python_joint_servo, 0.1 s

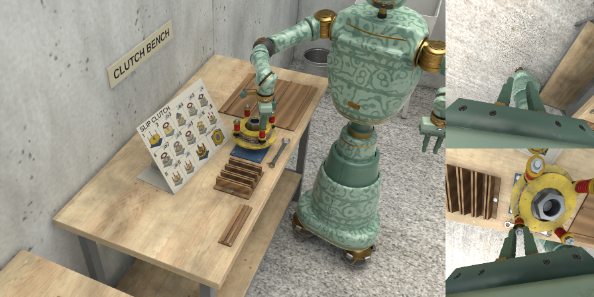R joints 83 30 -75 74 -142 118 -128, 559 -199 164, 0 0 -100, -76 -65 0, 16. L joints 86 80 -76 118 132 -118 -77, 370 390 216, 0 0 -100, 42 -91 0, 27. Torso joints 406. Base. Camera 1834 631 1273, -60 -49 -63, -63 78 -1
right.servo_j([1.443, 0.515, -1.309, 1.289, -2.483, 2.065, -2.237])
right.gripper.move(0.016)
left.servo_j([1.497, 1.400, -1.323, 2.064, 2.299, -2.061, -1.345])
left.gripper.move(0.027)
torso.move(0.406)
base.move(0.000, 0.000, 0.000)

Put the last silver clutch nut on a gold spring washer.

right.servo_j([1.426, 0.513, -1.284, 1.289, -2.511, 2.084, -1.781])
right.gripper.move(0.000)
left.servo_j([1.496, 1.399, -1.324, 2.065, 2.297, -2.059, -1.345])
